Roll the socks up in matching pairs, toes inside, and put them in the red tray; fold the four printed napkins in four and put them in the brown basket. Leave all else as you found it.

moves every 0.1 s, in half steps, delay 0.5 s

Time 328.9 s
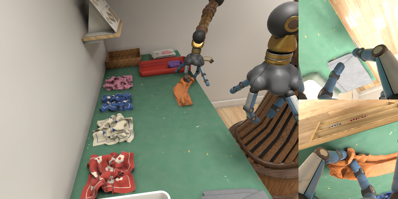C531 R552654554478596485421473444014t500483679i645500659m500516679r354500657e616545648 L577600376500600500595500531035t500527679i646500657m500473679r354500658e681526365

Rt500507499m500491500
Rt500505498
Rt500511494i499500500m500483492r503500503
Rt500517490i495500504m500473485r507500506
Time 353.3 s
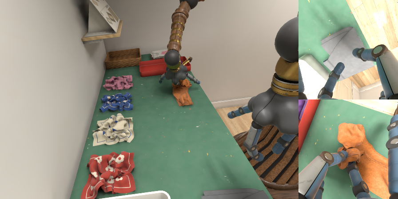C531 R530645533517577561480563425000t500485682i624500674m501504681r384500677e554534569 L563600340500600500595500531035t500527679i646500657m500473679r354500658e666538324

R500500502
hold
hold
hold
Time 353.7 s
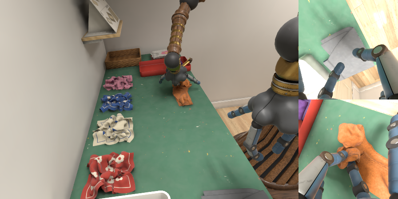C531 R530645533517577562480564426000t500485682i624500674m501504681r384500677e554534569 L563600341500600500595500531035t500527679i646500657m500473679r354500658e666538324

hold
hold
hold
hold
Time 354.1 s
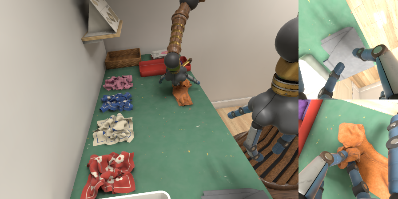C531 R529645533517577562480564426000t500485682i624500674m501504681r384500677e554534569 L563600341500600500595500531035t500527679i646500657m500473679r354500658e666538324

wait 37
R504504500504502500500
R506508498508502498500e496508462
R506510494510504497500
R504510494510504497500
R506512496508504498500
R506510498508504500500
hold
R504500500
